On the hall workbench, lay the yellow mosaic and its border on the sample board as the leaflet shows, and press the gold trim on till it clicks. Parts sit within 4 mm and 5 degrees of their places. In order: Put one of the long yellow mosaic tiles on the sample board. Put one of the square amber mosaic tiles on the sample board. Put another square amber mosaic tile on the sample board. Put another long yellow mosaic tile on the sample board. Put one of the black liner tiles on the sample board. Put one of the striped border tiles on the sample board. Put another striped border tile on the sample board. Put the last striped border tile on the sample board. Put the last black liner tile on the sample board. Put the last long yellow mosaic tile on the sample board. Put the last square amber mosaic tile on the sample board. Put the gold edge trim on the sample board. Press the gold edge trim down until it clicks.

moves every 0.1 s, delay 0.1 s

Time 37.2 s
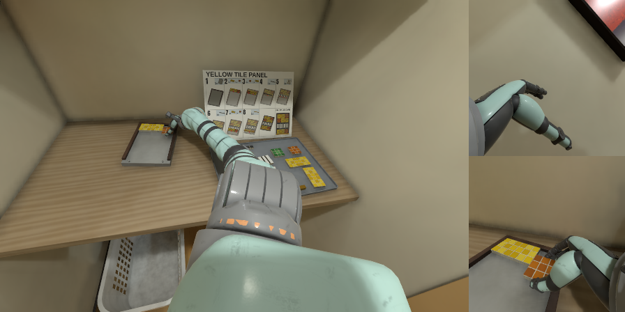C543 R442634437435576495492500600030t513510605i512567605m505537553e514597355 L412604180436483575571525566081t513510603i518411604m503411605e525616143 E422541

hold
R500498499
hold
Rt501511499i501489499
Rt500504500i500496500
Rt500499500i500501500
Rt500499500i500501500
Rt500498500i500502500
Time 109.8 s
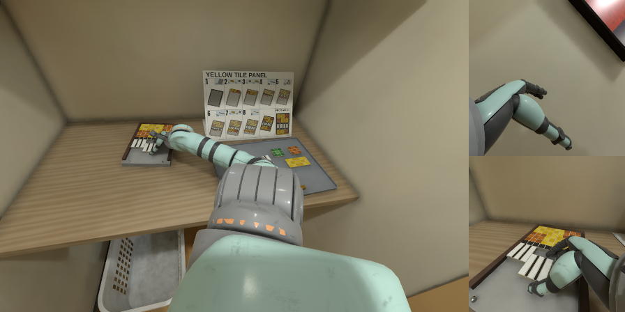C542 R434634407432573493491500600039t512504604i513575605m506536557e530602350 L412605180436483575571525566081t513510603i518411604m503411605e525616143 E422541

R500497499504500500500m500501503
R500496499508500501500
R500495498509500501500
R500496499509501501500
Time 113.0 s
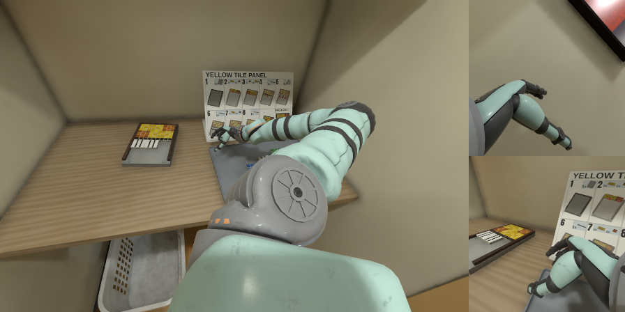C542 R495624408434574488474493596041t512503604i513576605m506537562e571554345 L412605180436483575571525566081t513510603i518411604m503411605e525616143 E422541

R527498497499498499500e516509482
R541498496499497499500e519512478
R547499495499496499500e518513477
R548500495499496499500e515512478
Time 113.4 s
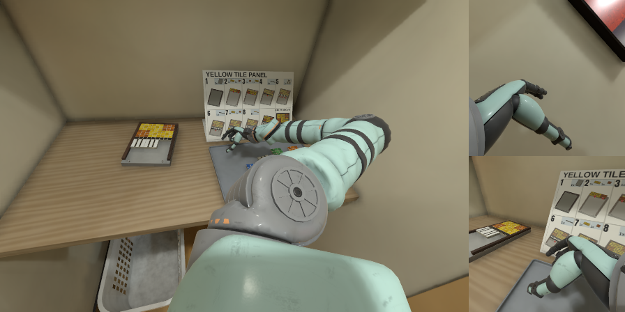C542 R508624407435575485471494596041t512503604i513576605m506537562e578558337 L412604180436483575571525566081t513510603i518411604m503411605e525615143 E422541

R548502496499496499500e510510484
R547505496498496498500e507510487
R546507496498496498500e504509491
R546507496499496499500
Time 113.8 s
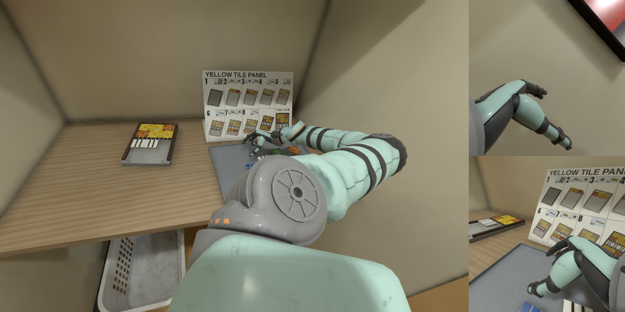C542 R530626405438576480465497594041t512503604i513576605m506537562e582563329 L412605180436483575571525566081t513510603i518411604m503411605e524616143 E422541

R542506497499497499500
R537505497499497499500
R528504497499497499500
R519502498
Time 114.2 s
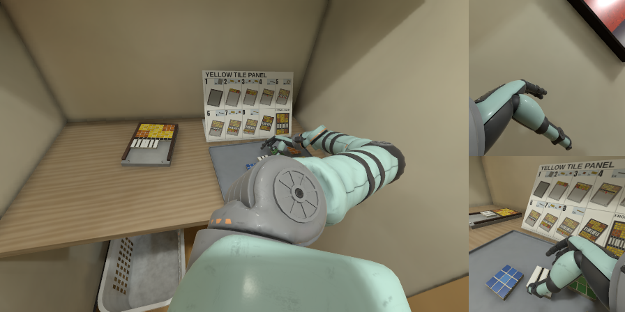C542 R549629403440576475461499592041t512503604i513576605m506537562e582566328 L412604180436483575571525566081t513510603i518411604m503411605e524616143 E422541

R510500499
hold
hold
hold
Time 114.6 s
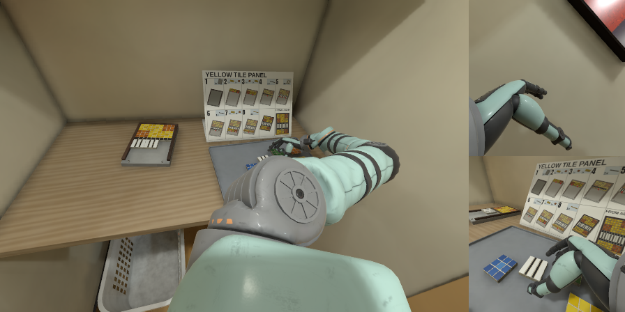C542 R555630403441576474459500591041t512503604i513576605m506537562e582567329 L412604180436483575571525566081t513510603i518411604m503411605e524616143 E422541

hold
hold
R498498500
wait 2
R490503500
R483508501500499499500
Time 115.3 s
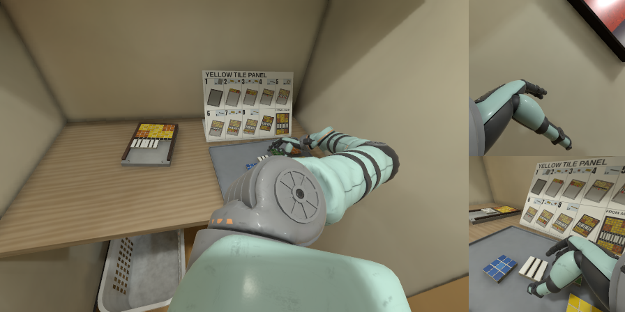C542 R555630403441576474459500591041t512503604i513576605m506537562e581567329 L412604180436483575570525566081t513510603i518411604m503411605e524616143 E422541

R483511501
R486511501
R492510500
R497508500
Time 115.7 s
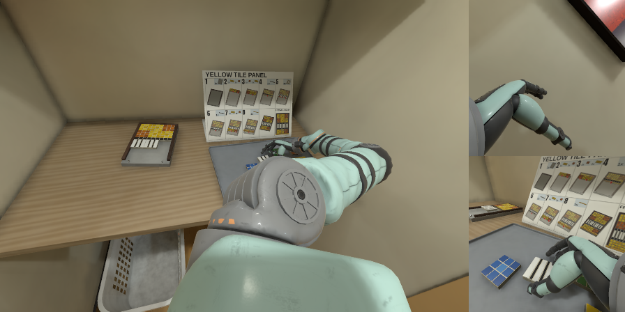C542 R549635404441576473459500591041t512503604i513576605m506537562e580570331 L412604180436483575571525566081t513510603i518411604m503411605e524616143 E422541

R499504500
R499500499
hold
hold
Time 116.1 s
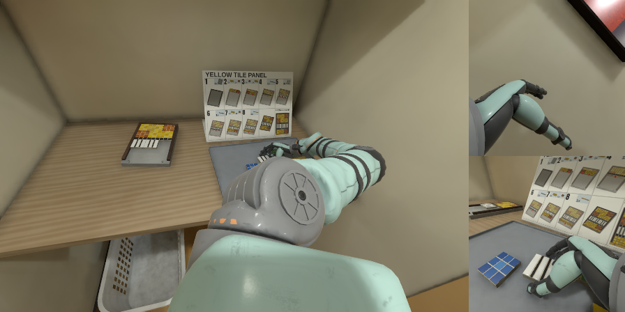C542 R548638404441576473459500591041t513503604i513576605m506537562e579572332 L412605180436483575571525566081t513510603i518411604m503411605e524616143 E422541

Rt500503500i500497500
Rt500505500i500494500
hold
Rt499505500i500494500
Ri500495500
Rt499504500i500495500
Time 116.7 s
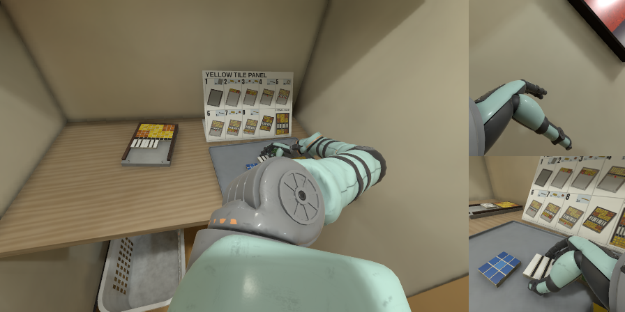C542 R548638404441576473459500591034t514507604i513571605m506537562e579572331 L412605180436483575571525566081t513510603i518411604m503411605e524616143 E422541

Rt499504500
Rt499502500
Rt499507500i500493500m500500499
Rt500512499i501487499m500500497
R499497500t500514498i501486498
R498491500t500515498i501486498m500500497
R494483501i501485498m500500497
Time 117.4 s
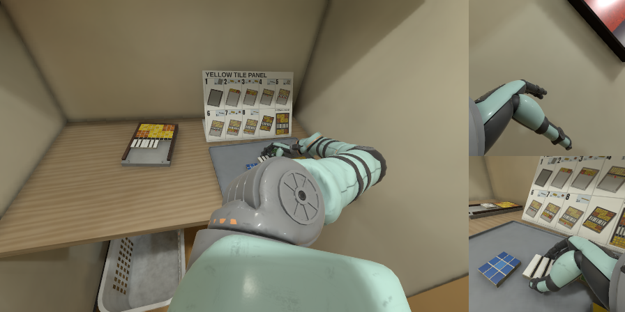C542 R548638404441577473459500591030t513510604i513567605m506537560e579572331 L412605180436483575571525566081t513510603i518411604m503411605e524616143 E422541

R479479505500501500500
R463479511m500500497
R454482514500501499500e493490514
R451486515e490494515
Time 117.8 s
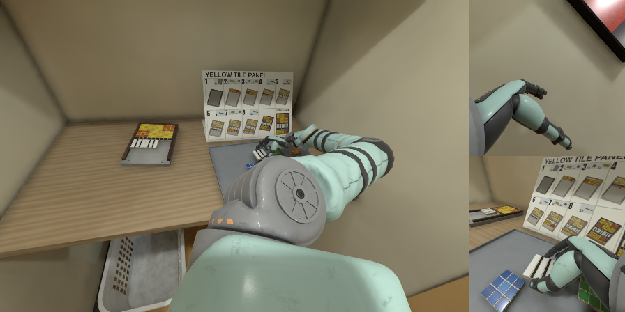C542 R539630407441577474459500591030t513510604i513567606m506537556e579566333 L411604180436483575570525566081t513510603i518411604m503411605e524616143 E422541

R449489512501502499500m500500498
R449492509501503499500
R448494505501504498500
R448496501501505497500
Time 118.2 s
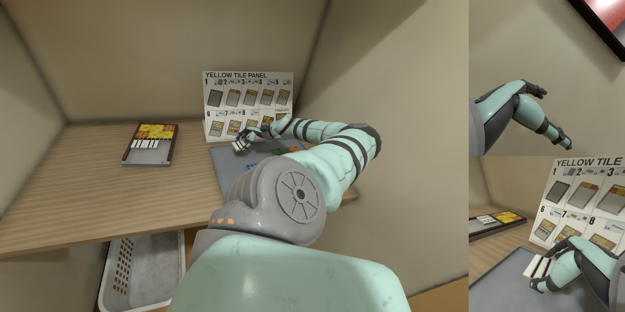C542 R517627412442578475462501592030t513510604i513567606m506537554e574562340 L411605180436483575571525566081t513510603i518411604m503411605e524616142 E422541

R447498500501505497500
R447498501501505498500
R447498501501505498500
R447498500501505497500
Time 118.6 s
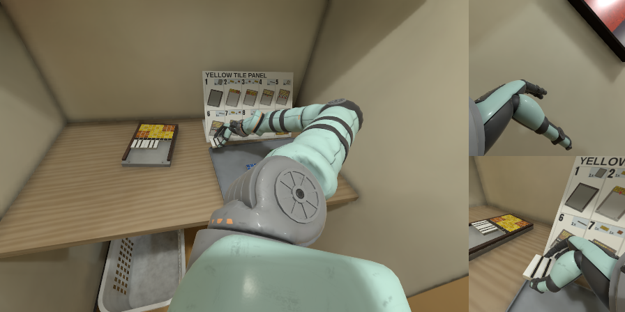C542 R494626414443580480469501595030t513510604i513567606m506537553e564554351 L411605180436483575570525566081t513510603i518411604m503411605e524616143 E422541

R447499496501506496500t502515498m500501499
R449501492501507496500e448478519
R455502491501506496500e455487513
R461502491501505496500e460493510
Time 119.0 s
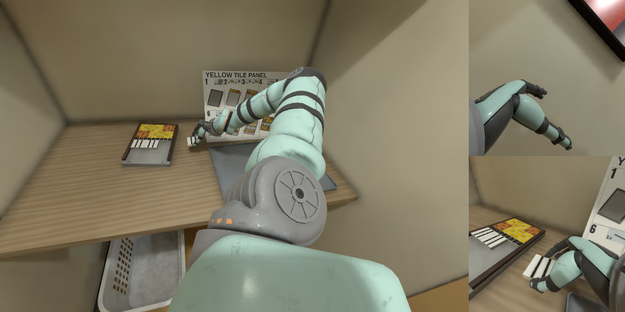C543 R471627413446583486478501597030t513510604i513567606m506538553e543542361 L412605180436483575571525566081t513510603i518411604m503411605e525616142 E422541

R465501492501505497500e466494507
R471499494501505497500e474501506
R475498495501505497500
R476499494501504498500
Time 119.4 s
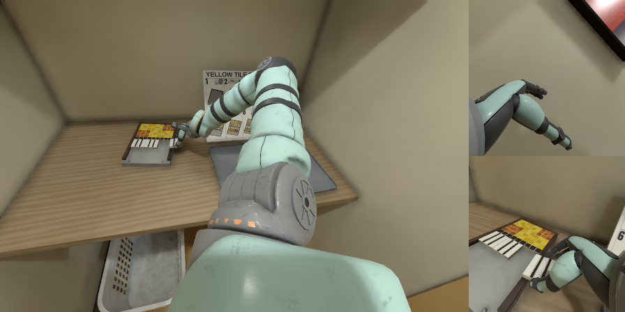C542 R455628410449586492485501599030t514510604i513567606m506538553e528541364 L412605180436483575571525566081t513510603i518411604m503411605e525615143 E422541

R477500493500503498500
R480500494500503499500
R488499496
R496498498500500500500
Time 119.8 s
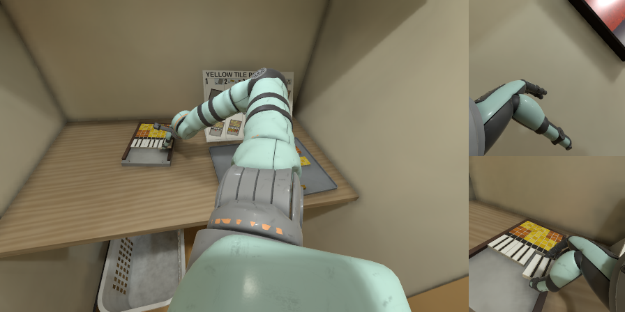C542 R445629408452587495491501600030t514510604i513567606m506538553e526549366 L412604180436483575571525566081t513510603i518411604m503411605e525615143 E422541

hold
hold
hold
hold
R501498499
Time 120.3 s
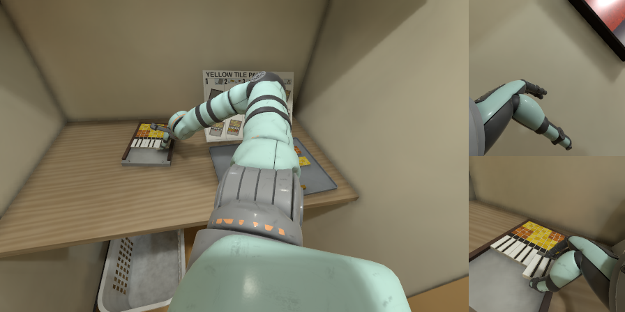C542 R444629408452587495491501600030t514510604i513567606m506538553e526550366 L412604180436483575571525566081t513510603i518411604m503411605e525615142 E422541

R502497498
hold
hold
hold
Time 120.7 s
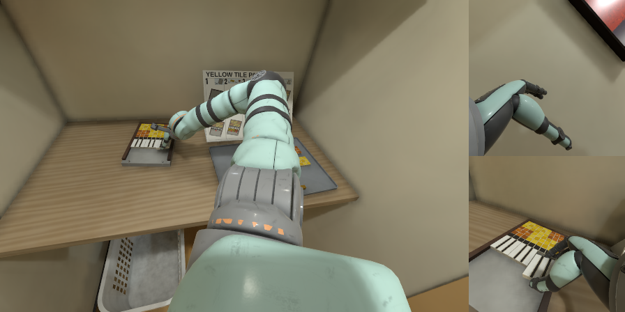C542 R445629408452587495491501600030t514510604i513567606m506538553e526549366 L412604180436483575571525566081t513510603i518411604m503411605e525615142 E422541

R501502501
R501505502501500501500
R500505501
R499506499
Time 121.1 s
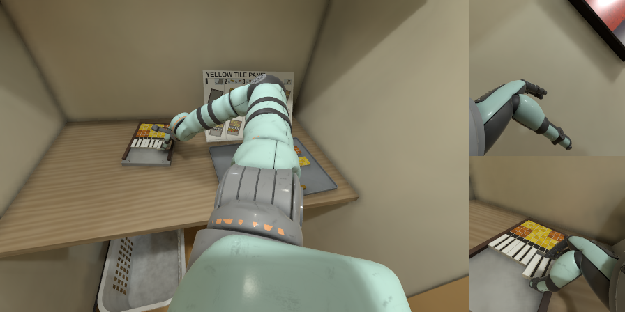C542 R445631408451587496491500600030t514510604i513567606m506538553e526551366 L412605180436483575571525566081t513510603i518411604m503411605e525615142 E422541

R496503498
R495500498
R496498498
R497498499500500501500
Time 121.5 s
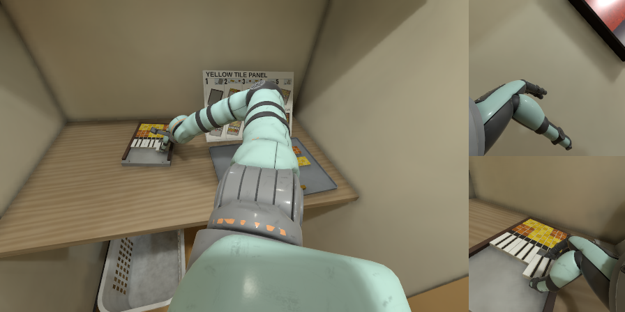C542 R443633408451587496491500600030t514510604i513567606m506538553e526555367 L412604180436483575571525566081t513510603i518411604m503411605e525615142 E422541

R500500499499499505500
R501502499499500510500
R502503499499500511500
R502503499499500511500
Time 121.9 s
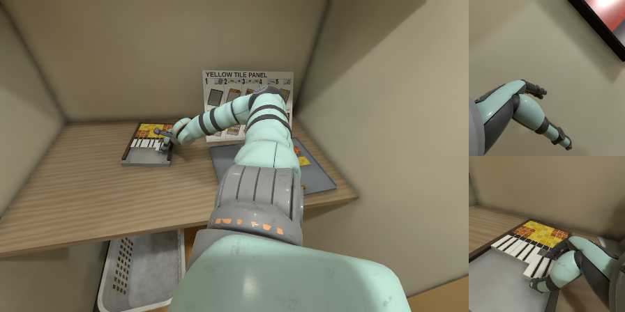C542 R443633408443582495491500600030t513510604i513567606m506538553e528558366 L412604180436483575571525566081t513510603i518411604m503411605e525615143 E422541

R502502499500500508500
R502500500500500504500e510514496
hold
hold
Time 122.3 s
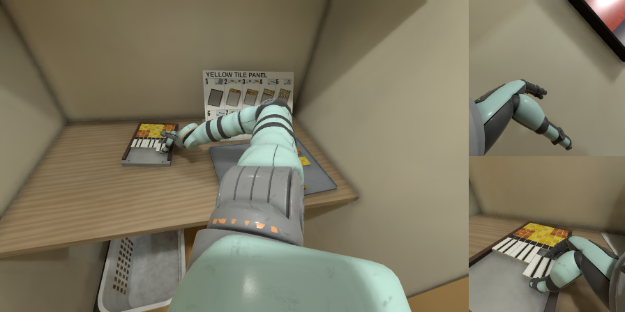C542 R444635408435576494491500600030t514510604i513567606m506538553e533565364 L412605180436483575571525566081t513510603i518411604m503411605e525616142 E422541

hold
Rt500507499i500493499
Rt500501500i500499500
Rt500499500i500501500
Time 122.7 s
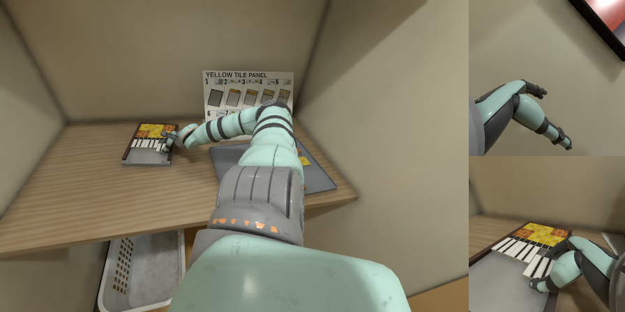C542 R444635408435576494491500600031t513509604i513567605m506538553e534566364 L412605180436483575571525566081t513510603i518411604m503411605e525616142 E422541

Rt500499500i500502500
Rt500498500i500502500
Rt500498500i500503500
Rt500494500i500507500m500499504
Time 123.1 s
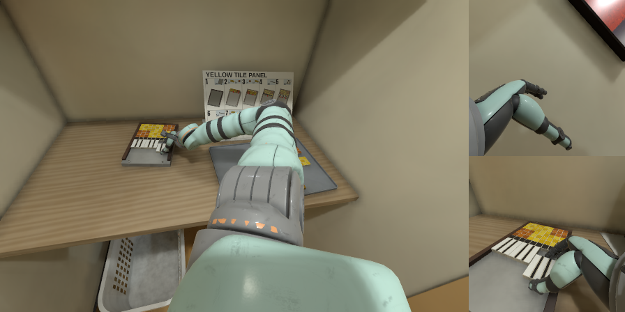C542 R444635408435576494491500600034t513507604i513570606m506538553e534566364 L412605180436483575571525566081t513510603i518411604m503411605e525616143 E422541

Rt500496500i500506500m500498506
Rm500498506
Ri500501500m500500505
R500497498505500501500m500500504
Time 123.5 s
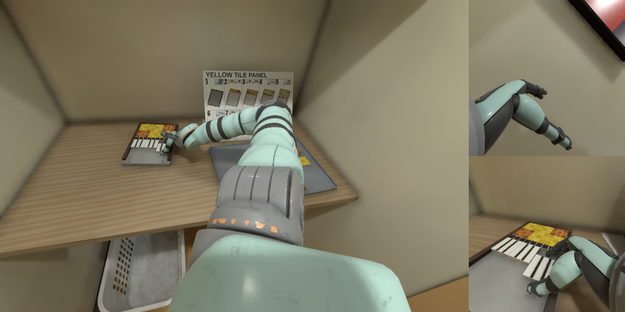C542 R444635408435576494491500600040t513503604i513576606m506536559e534566364 L412605180436483575571525566081t513510603i518411604m503411605e525616142 E422541

R500494497512501501500
R500493500513502501500t499500500e511525492
R500495504507501501500e506519494
R500497508
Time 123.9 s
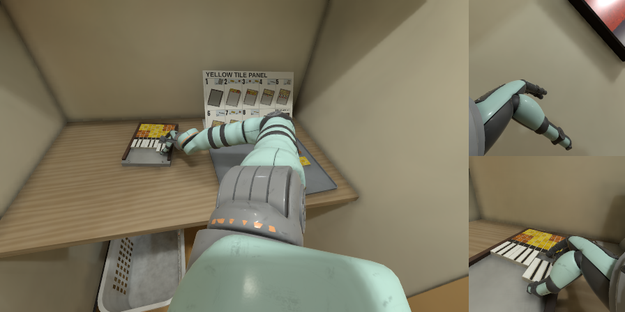C542 R444633409435575505492486599041t513503604i513576606m506536562e537572362 L412605180436483575571525566081t513510603i518411604m503411605e525615143 E422541

R499499511
R499499511
R499498509
R499497506
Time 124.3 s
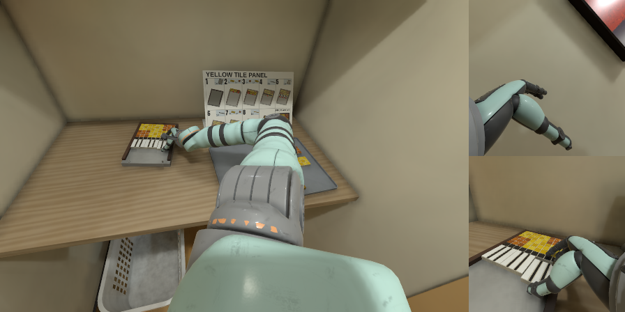C542 R443633414434575506492486599041t513502604i513576606m506536562e536574362 L412605180436483575571525566081t513510603i518411604m503411605e525615143 E422541

hold
R500498500
hold
hold
R502489498
